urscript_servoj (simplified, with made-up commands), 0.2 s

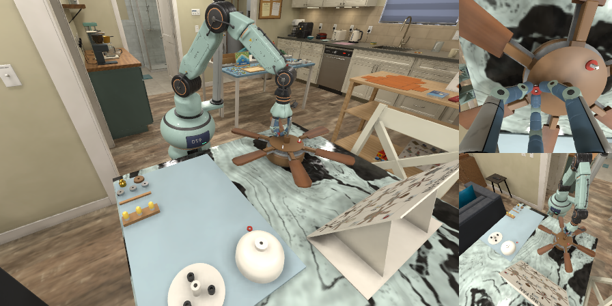R joints -30 26 98 -5 49 58, 432 256 104, 1 1 -100, 91 -42 0, 13, tips 0 -13 147, 13 8 147, -12 8 147. Torso joints 282. Base. Camera 1038 -375 574, -70 42 -57, 52 86 0
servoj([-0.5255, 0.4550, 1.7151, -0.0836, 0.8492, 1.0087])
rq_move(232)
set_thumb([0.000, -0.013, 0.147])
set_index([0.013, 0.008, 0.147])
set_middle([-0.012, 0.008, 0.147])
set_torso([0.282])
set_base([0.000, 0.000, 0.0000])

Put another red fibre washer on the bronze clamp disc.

servoj([-0.5250, 0.4607, 1.7186, -0.0841, 0.8396, 1.0091])
rq_move(255)
set_thumb([0.000, -0.006, 0.144])
set_index([0.005, 0.003, 0.143])
set_middle([-0.006, 0.005, 0.144])
